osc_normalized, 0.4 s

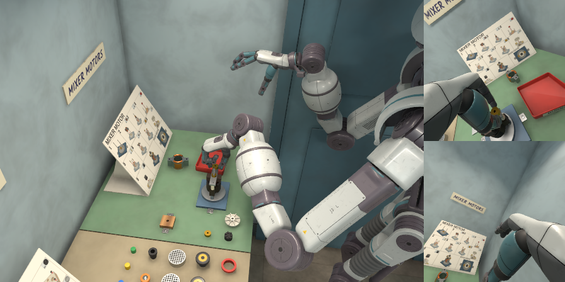R 628 -8 423, 54 21 -81, 82 9 57, 119, tips 21 -14 152, 30 130 154, 6 130 154. L 640 209 137, 0 0 -100, -92 -39 0, 10, tips 21 -36 154, 23 -78 155, 9 -55 93. Base. Camera 86 1158 1156, 40 -66 -63, -85 -52 1

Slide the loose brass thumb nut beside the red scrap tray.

[0.000, 0.000, 0.000, 0.000, 0.000, 0.000, -1.00, 0.000, 0.000, 0.000, 0.000, 0.000, 0.000, 0.000, 0.000, 0.000, -0.003, -0.002, 0.008, 0.000, 0.001, 0.083, 1.00, 0.011, -0.091, -0.026, 0.013, 0.073, -0.022, 0.000, 0.006, -0.025, 0.000, 0.000, 0.000]
